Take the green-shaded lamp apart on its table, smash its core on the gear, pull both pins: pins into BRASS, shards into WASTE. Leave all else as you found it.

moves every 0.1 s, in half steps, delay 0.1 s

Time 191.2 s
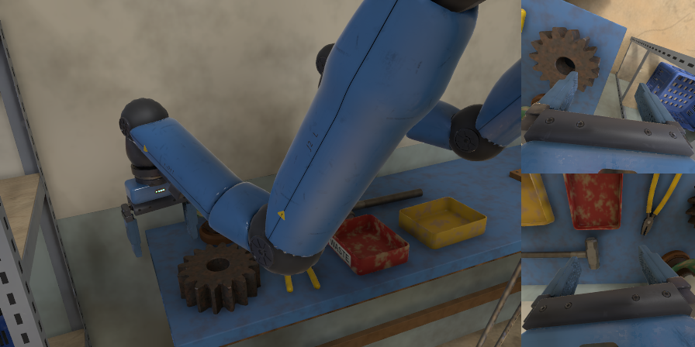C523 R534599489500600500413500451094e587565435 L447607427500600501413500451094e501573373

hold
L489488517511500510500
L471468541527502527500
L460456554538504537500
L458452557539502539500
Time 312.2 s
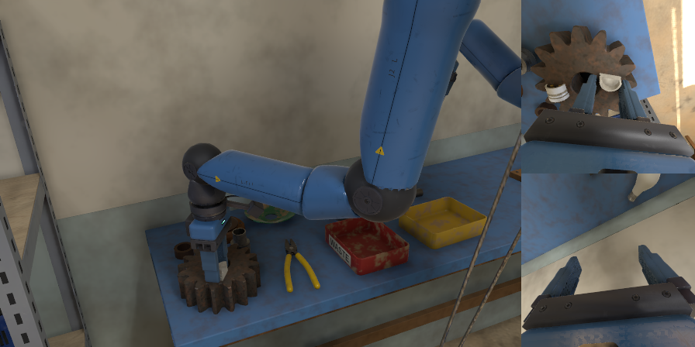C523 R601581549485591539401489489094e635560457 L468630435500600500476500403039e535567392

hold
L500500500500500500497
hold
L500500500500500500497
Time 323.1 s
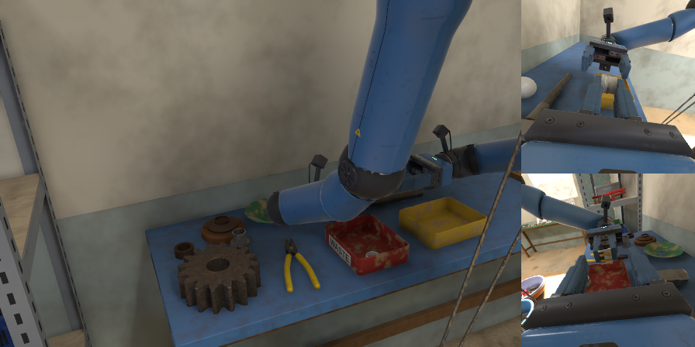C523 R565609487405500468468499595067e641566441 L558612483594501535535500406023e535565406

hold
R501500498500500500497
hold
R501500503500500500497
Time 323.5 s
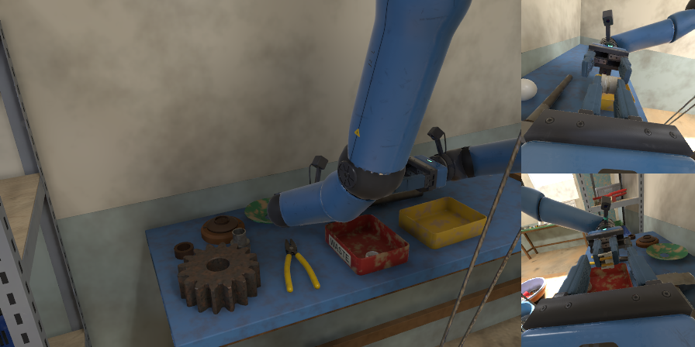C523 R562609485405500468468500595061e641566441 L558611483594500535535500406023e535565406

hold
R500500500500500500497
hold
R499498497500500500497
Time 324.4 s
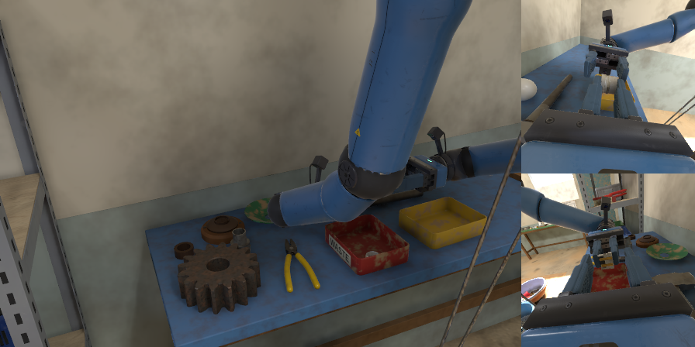C523 R562609485405500468468500595052e641566441 L558612483594501535535500406023e535565406

hold
R500500500500500500497
hold
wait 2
R500500500500500500497
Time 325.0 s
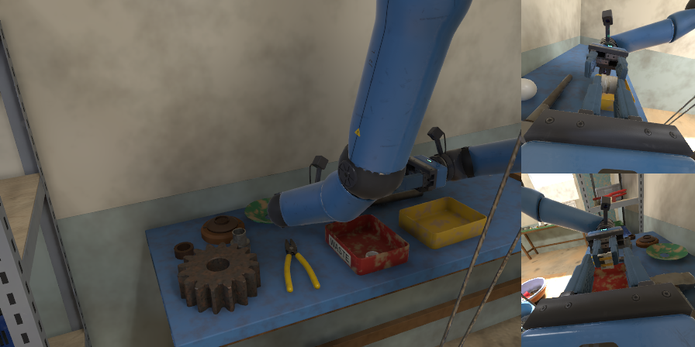C523 R562609486405500468468500595049e641566441 L558612483594501535535500406023e535565406

hold
R501498498500500500497
hold
R500500500500500500497
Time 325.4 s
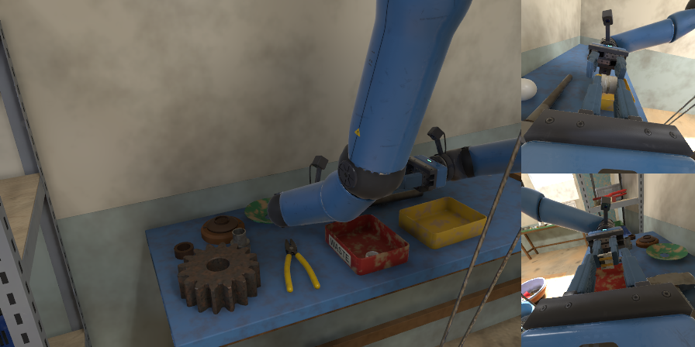C523 R562609485405500468468500595043e641566441 L558612483594501535535500406023e535565406

hold
R500500500500500500497
hold
R501500498500500500497
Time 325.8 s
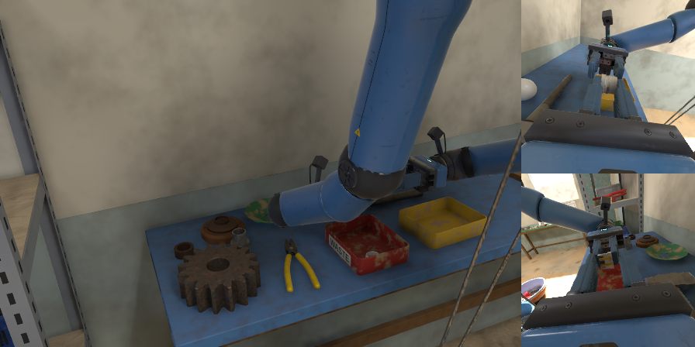C523 R562609486405500468468500595037e641566441 L558612483594501535535500406023e535565406

hold
R500498500500500500497
hold
R500500500500500500497
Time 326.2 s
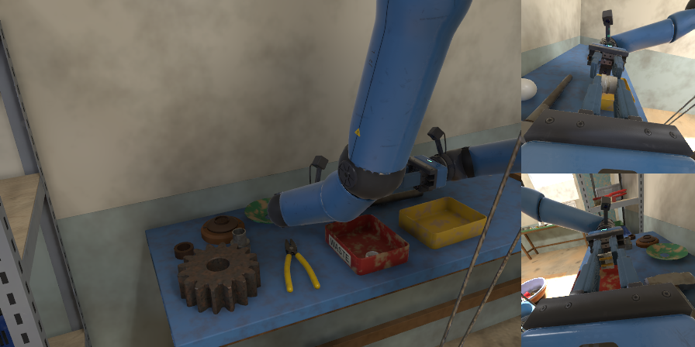C523 R562609485405500468468500595031e641566441 L558612483594501535535500406023e535565406

hold
R500498500500500500497
hold
hold
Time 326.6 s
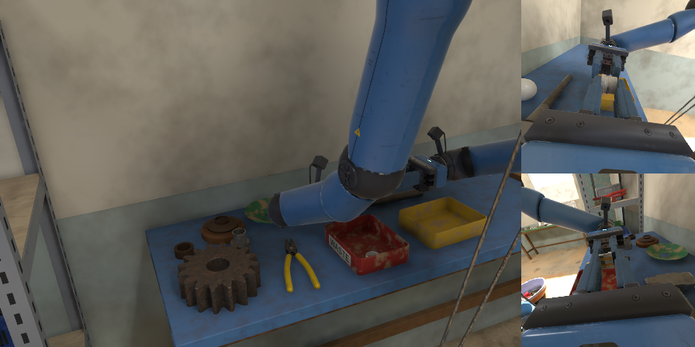C523 R562609485405500468468500595025e641566441 L558612483594501535535500406023e535565406

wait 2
R491500496498498499500
R485498490494498499497
R484498492
R486500493
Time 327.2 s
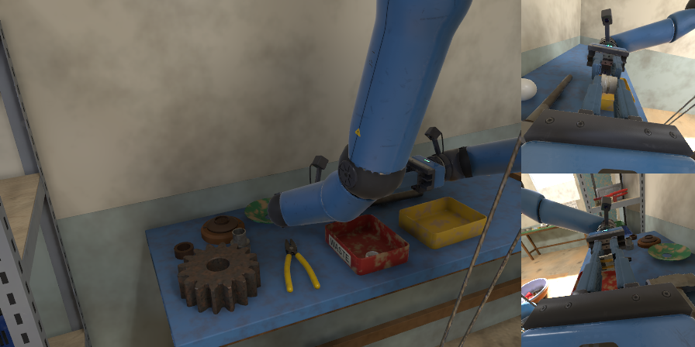C523 R560608484406500467467502594025e640566441 L558612483594501535535500406023e535565406

R493500492
R496500489
R500498487
R498498486500500500479
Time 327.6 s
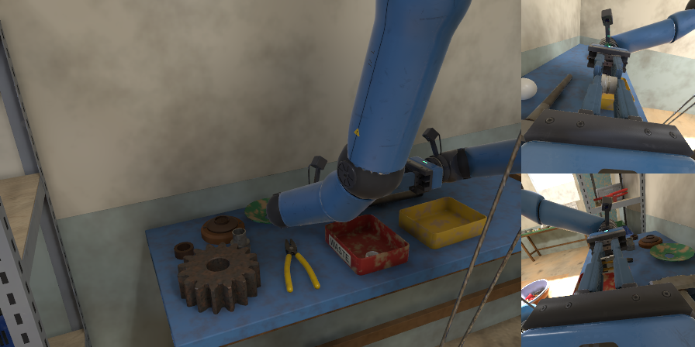C523 R559608483406500467467503594021e640566440 L558612482594500535535500406023e535565406

R498500490
R498500490
hold
hold
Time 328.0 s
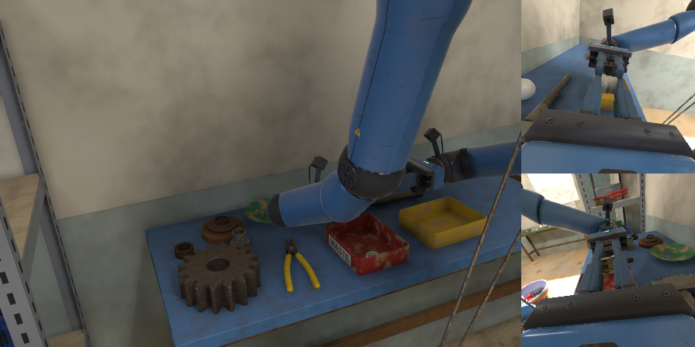C523 R559608482405500468468503595021e641566438 L558612482594500534534500406023e535565406

R498500481 L504500506500498500500
R499500470
R501498462
R501498458 L502498514
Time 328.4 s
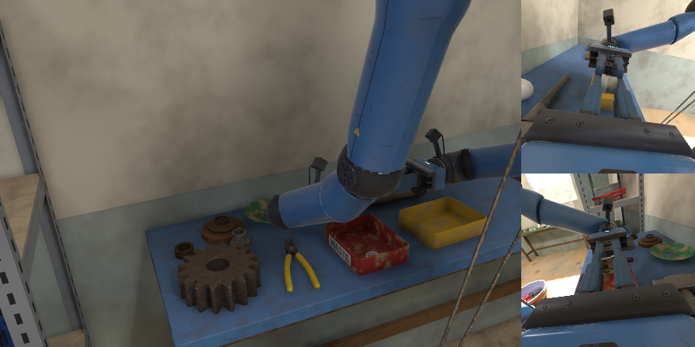C523 R559608481405501469469502595021e642567436 L558612481594499533533500406023e535565406

R503498454
R502500452
R504500451
R507500450
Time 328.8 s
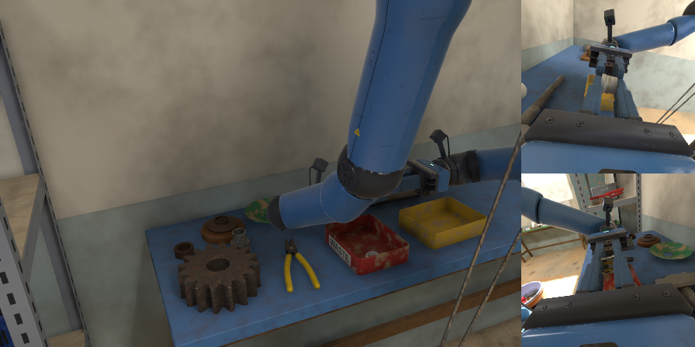C523 R560608479404501473473501596021e644567431 L559612479595498530530500405024e535565406

hold
hold
hold
R525500508500500500500
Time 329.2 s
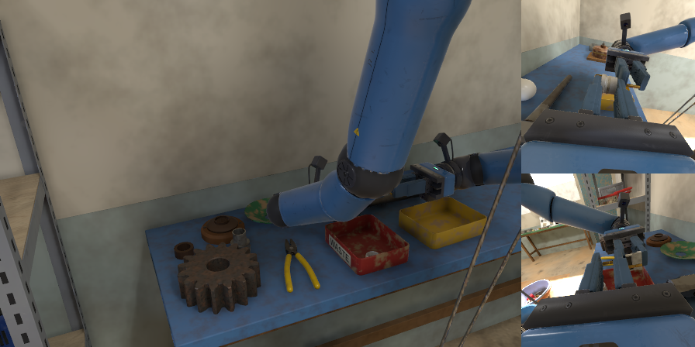C523 R562608473405500468468503595021e645568429 L558611483594500534534500406023e535565406

R552502517502500496500
R553512519508500479500
R543522517514500462500
R539528517519500453500
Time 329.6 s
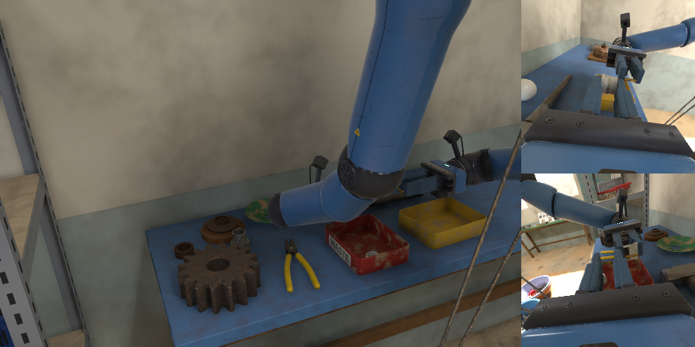C523 R570609476406507468468503595021e646568427 L558612483594500535535500406023e535565406

R539528517519500452500
R540526518519500452500
R540526518519498453500
R542526519519498453500
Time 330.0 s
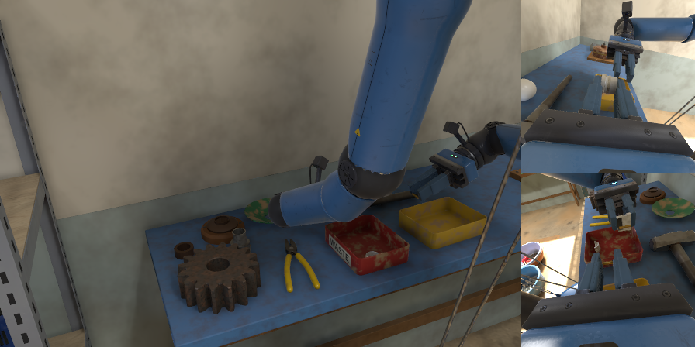C523 R579616480415545472468500595021e648568422 L558612483594500535535500406023e535565406

R542526519519498453500
R545524518517498453500
R545524518518498451500
R545522518518498451500
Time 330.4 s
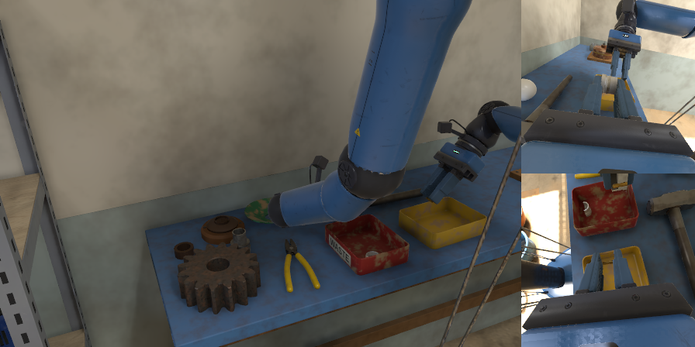C523 R588621484437575479467499594021e648568420 L559612483594500535535500406023e535565406

R547520519517498453500
R546520520517498453500
R546520520517498453500
R548518519517496453500
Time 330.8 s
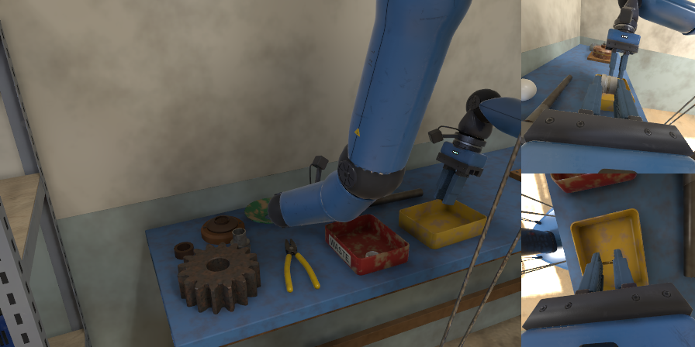C523 R599626488470595490465499594021e648568421 L558612483594500535535500406023e535565406

R545514518516496454500
R528506512512498472500
hold
hold
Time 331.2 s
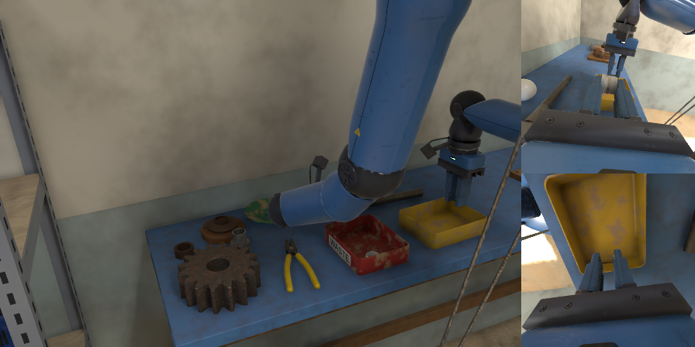C523 R607629492500600500463500593021e647568423 L558612483594500535535500406023e535565406

hold
R502524501
R503548504
R500558504
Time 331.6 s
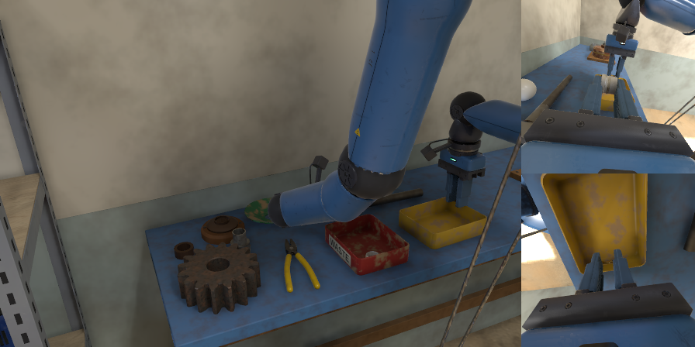C523 R608631492500600500463500593021e647568423 L559612483594500535535500406023e535565406

R499556502
R500538500500500500500
R500518500
R500506500
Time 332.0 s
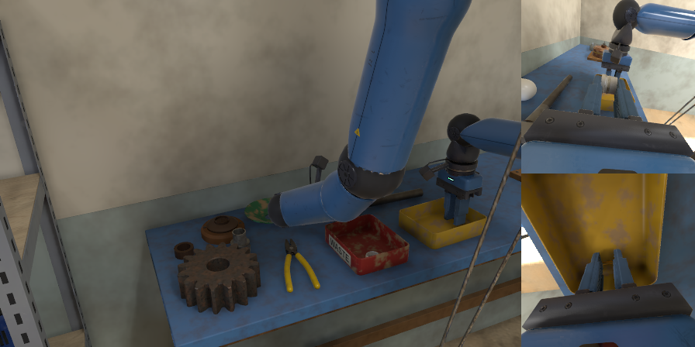C523 R608643493500600500463500593021e646568424 L558612483594500535535500406023e535565406

R501502498
hold
hold
R500498500500500500510
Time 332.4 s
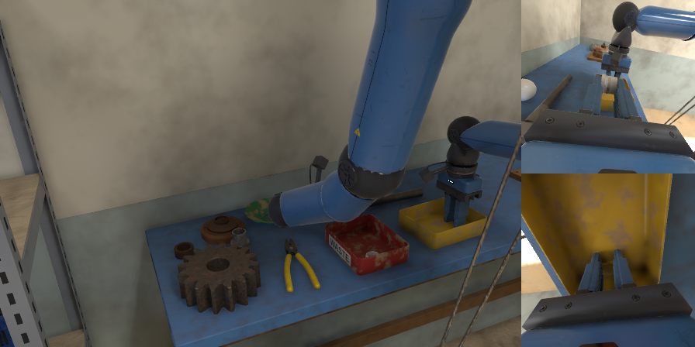C523 R608644492500600500463500593021e646568424 L558612483594500535535500406023e535565406

hold
R500500500
hold
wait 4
R500472500
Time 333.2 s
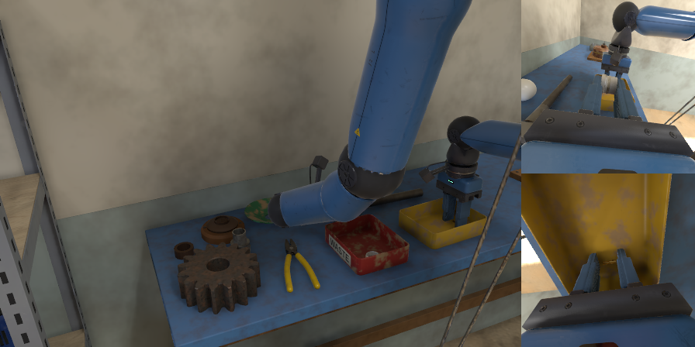C523 R608644492500600500463500593031e646568425 L558612483594500535535500406023e535565406

R500444500
R501434498
R498438499498500504492
R482454496492502521500
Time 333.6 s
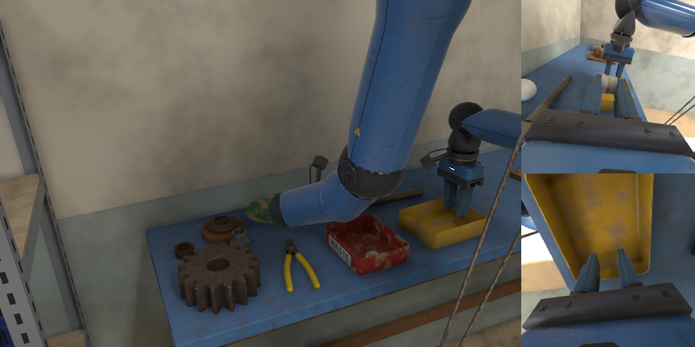C523 R608634493500600500463500593031e647568423 L558612483594500535535500406023e535565406

R463472493485502539500
R454482493481502547500
R450486493483500547500 L500500500
R448486492482500549500
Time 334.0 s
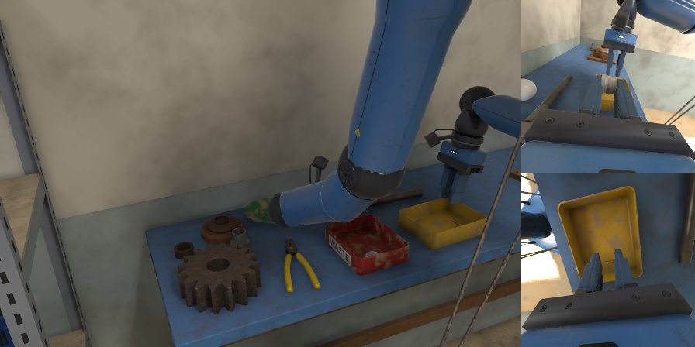C523 R601626491475596491464499593023e647568423 L558612483594500535535500406023e535565406

R448486492482502549500
R448486492483502547500
R450486493483502547500
R452486494482500549500
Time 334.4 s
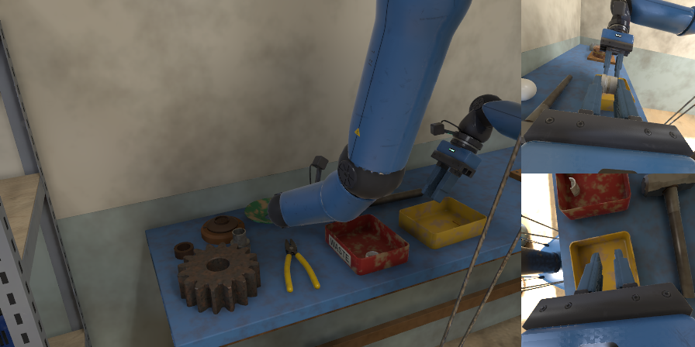C523 R589623490442579480465498594023e647568426 L558612483594500535535500406023e535565406

R453484492481500548500
R453482495481502548500
R453482495482502549500
R454482493482500549500
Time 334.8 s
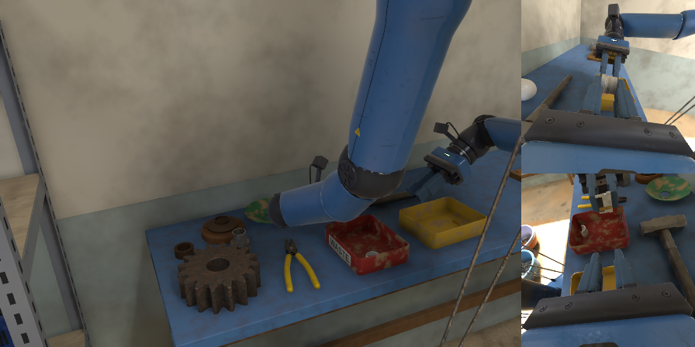C523 R578620488418548471466499594023e645567431 L558612483594500535535500406023e535565406

R456482494481500547500
R460482496482500545500
R464484496485500539500
R466490492490502524500
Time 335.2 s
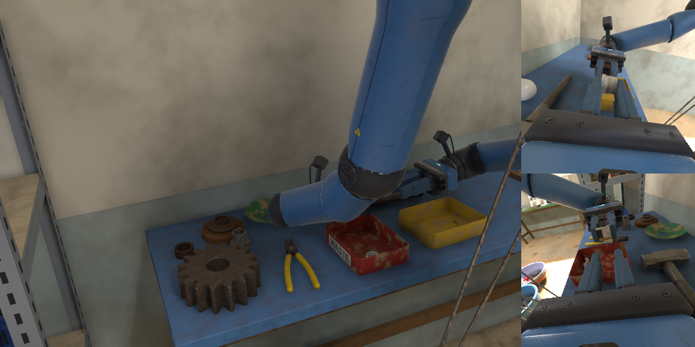C523 R568616487406511467466500594023e642565443 L558612483594500535535500406023e535565406

R470496489
R482500491
hold
R501500498
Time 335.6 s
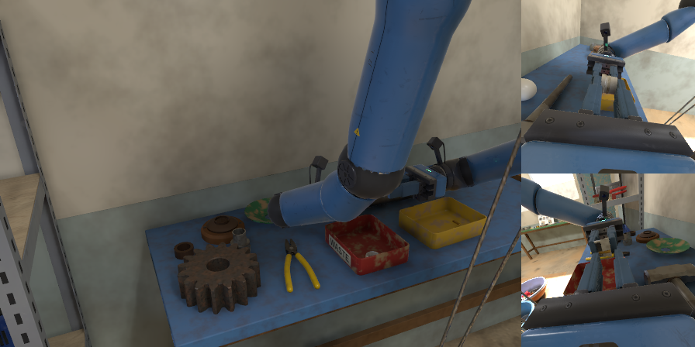C523 R562615486406499467467501594023e639564447 L558612483594500535535500406023e535565406

hold
R498500499
R491500496502500501500
R485500490
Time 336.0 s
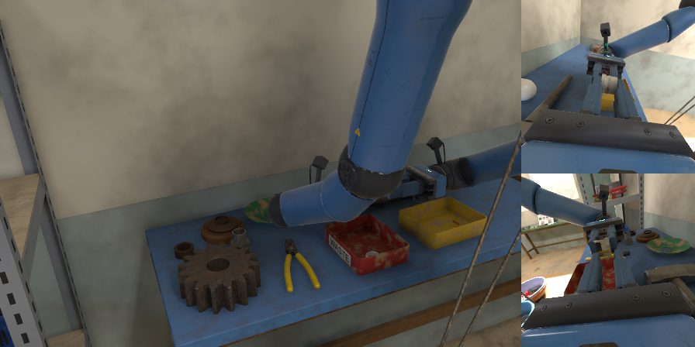C523 R562615485406500467467501594023e639564447 L558612483594500535535500406023e535565406

R483500489
R486498493
R493498492502500501500
R498500490
